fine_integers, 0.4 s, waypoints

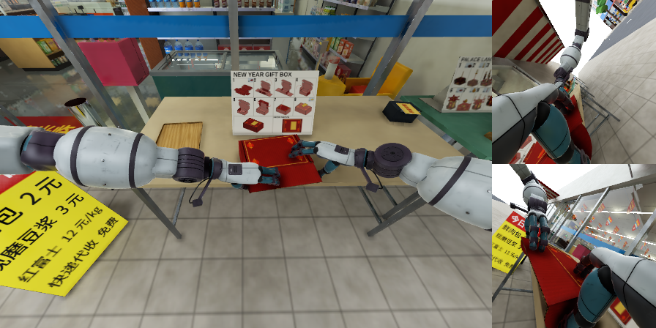R 655 -229 868, 29 45 -84, 44 72 54, 104, tips 21 -4 153, 30 120 155, 6 120 154. L 566 -47 865, 31 -46 -83, 9 89 -46, 101, tips 22 2 153, 29 -120 154, 6 -119 154. Base. Head 0 48. Camera 226 0 1345, 67 0 -74, 0 -100 0
65508,-22859,86820,7796,27570,8032,10408,2133,-413,15283,2976,12026,15494,571,12045,15443,56634,-4742,86455,223,27285,-6822,10052,2165,161,15320,2906,-12010,15361,565,-11853,15447,0,0,0,3,8368

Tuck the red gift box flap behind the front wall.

65399,-22895,85982,7798,27850,7692,8902,2121,-328,15287,2977,11831,15394,733,10964,15527,56732,-4719,86642,242,27348,-6622,9783,2177,101,15330,2938,-11677,15424,581,-11797,15462,3,0,1,5,8366
